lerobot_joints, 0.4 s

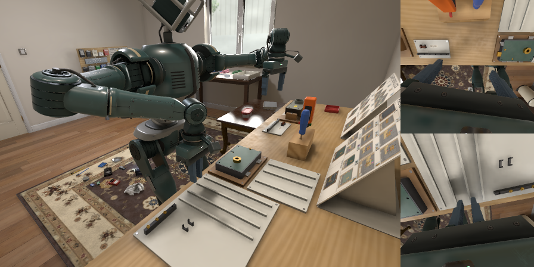R joints 98 64 -113 124 -95 75 -121, 364 -259 76, 0 0 -100, 1 -100 0, 18. L joints 88 55 -68 113 -82 110 -132, 401 237 246, -1 0 -100, -22 -98 0, 110. Torso joints 380. Base. Camera 699 -649 454, -57 71 -42, 79 61 -3
{"right_j1.pos": 98.4, "right_j2.pos": 64.1, "right_j3.pos": -112.8, "right_j4.pos": 123.9, "right_j5.pos": -95.2, "right_j6.pos": 75.3, "right_j7.pos": -120.7, "right_grip.pos": 16, "left_j1.pos": 88.5, "left_j2.pos": 54.5, "left_j3.pos": -67.5, "left_j4.pos": 113.4, "left_j5.pos": -81.7, "left_j6.pos": 110.1, "left_j7.pos": -132.4, "left_grip.pos": 100, "t1.pos": 380.2, "forward.pos": 0.0, "left.pos": 0.0, "turn_left.pos": 0.0}

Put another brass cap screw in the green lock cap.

{"right_j1.pos": 98.4, "right_j2.pos": 79.8, "right_j3.pos": -112.8, "right_j4.pos": 121.3, "right_j5.pos": -96.1, "right_j6.pos": 76.9, "right_j7.pos": -138.4, "right_grip.pos": 16, "left_j1.pos": 88.5, "left_j2.pos": 54.5, "left_j3.pos": -67.6, "left_j4.pos": 113.4, "left_j5.pos": -81.7, "left_j6.pos": 110.1, "left_j7.pos": -132.4, "left_grip.pos": 100, "t1.pos": 380.2, "forward.pos": 0.0, "left.pos": -0.1, "turn_left.pos": 0.0}
